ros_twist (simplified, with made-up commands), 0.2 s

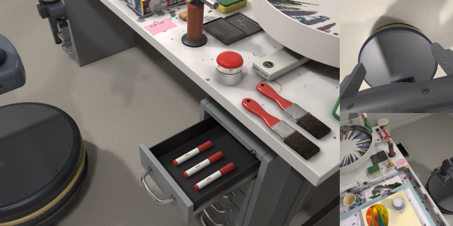R 315 -83 200, 0 0 -100, 0 -100 0, 110. Camera 76 -1088 793, 39 59 -71, 83 -56 -1

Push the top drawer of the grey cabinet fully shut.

twist: {linear: {x: 0.000, y: 0.000, z: 0.000}, angular: {x: 0.00, y: 0.00, z: 0.00}}
gripper: {position: 0.070}
